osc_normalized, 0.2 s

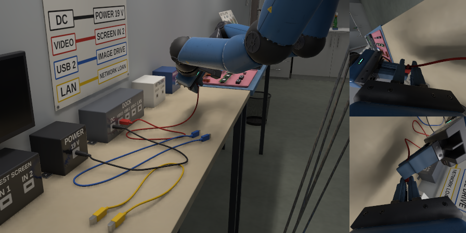R 495 -289 99, 39 59 -71, 35 61 71, 10. L 467 -266 95, 3 -77 -64, 37 60 -71, 19. Base. Camera 164 863 389, 30 -90 -33, -95 -32 0

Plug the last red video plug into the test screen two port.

[0.000, 0.000, 0.000, 0.000, 0.000, 0.000, 0.37, 0.000, 0.000, 0.000, 0.000, 0.000, 0.000, 1.00, 0.000, 0.000, 0.000]
